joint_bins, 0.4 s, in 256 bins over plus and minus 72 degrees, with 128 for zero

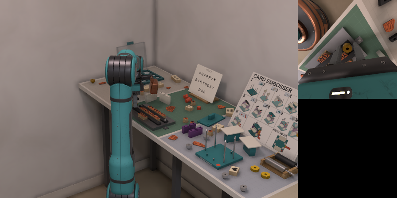R joints -30 -3 115 0 68 80, 529 268 849, 0 0 -100, 77 64 -1, 36. Camera -1311 -1061 1904, 75 51 -41, 56 -83 0

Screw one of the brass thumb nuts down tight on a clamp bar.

128 128 128 128 128 48 84
